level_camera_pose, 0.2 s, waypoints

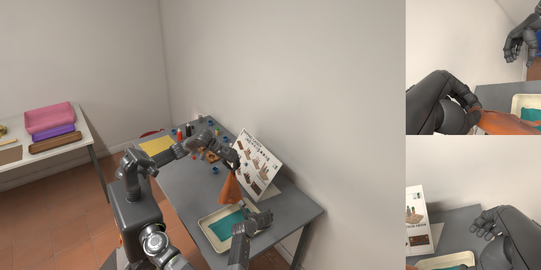R 237 1030 794, -1 66 75, 99 -10 10, 54, tips 15 12 124, 21 81 125, 4 81 125, -13 82 121, -28 84 109. L 123 893 953, 23 97 8, -91 18 37, 0, tips 13 -43 123, 21 -55 126, 4 -54 125, -13 -50 122, -28 -52 109. Base. Camera 1281, -1 58 81, 100 2 0
R559757449499566575599490510054t500500500i500500500m500500500r500500500l500500500 L531723488523597508409518537000t500500500i500500500m500500500r500500500l500500500 B500500500

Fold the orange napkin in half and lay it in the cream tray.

R556762448497556583599493509058t500498500i500502500m500501500r500502500l500501500 L532721489521598504405519524000t503488495i500509497m500504498r500499500
